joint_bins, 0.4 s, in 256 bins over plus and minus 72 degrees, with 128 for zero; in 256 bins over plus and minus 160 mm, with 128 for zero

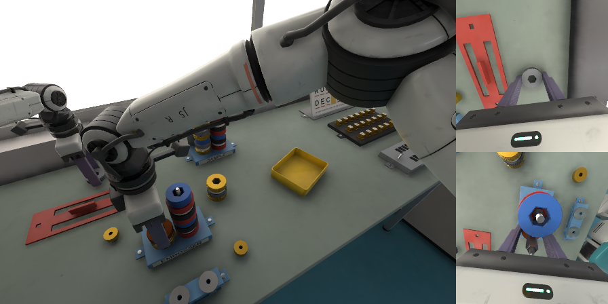R joints 115 -15 -118 79 -57 64 -32, 380 127 909, 0 0 -100, -92 -39 0, 55. L joints 94 36 -111 50 105 -77 -55, 602 374 864, 0 0 -100, 91 40 0, 55. Torso joints 350. Base. Head -4 41. Camera 154 -6 1327, 75 -6 -66, -8 -100 0

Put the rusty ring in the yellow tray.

130 129 130 128 129 131 127 91 128 128 128 128 128 128 128 91 128 128 128 128 128 128
